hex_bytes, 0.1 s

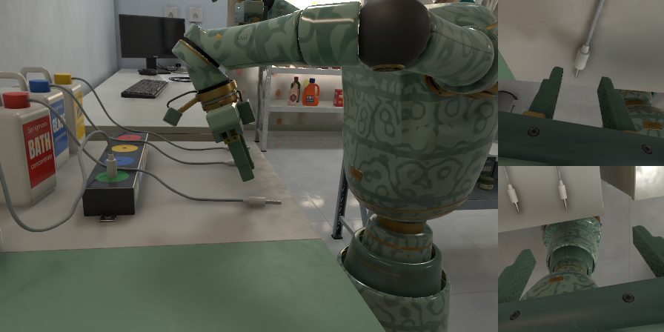R -4 51 1027, 0 100 0, -23 0 97, 110. L 8 227 649, 40 92 -1, 2 0 100, 41. Camera 296, 2 32 95, 100 -5 0

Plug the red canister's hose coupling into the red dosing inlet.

8008008008008008000007EA80B83A8017BC811A1B
